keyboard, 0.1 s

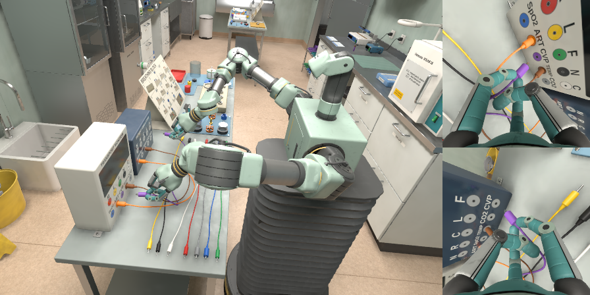R -180 685 1044, -68 73 12, 71 69 -12, 15, tips 0 28 103, 9 3 146, -8 0 145. L -203 684 661, -68 73 -2, -73 -68 -2, 15, tips 0 -28 103, 10 -3 146, -8 -1 144. Base. Camera 1614, 4 58 81, 100 -7 0

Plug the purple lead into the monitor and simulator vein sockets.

R> a9 f4 q1 x15 L> a8 f5 w2 e1 x15
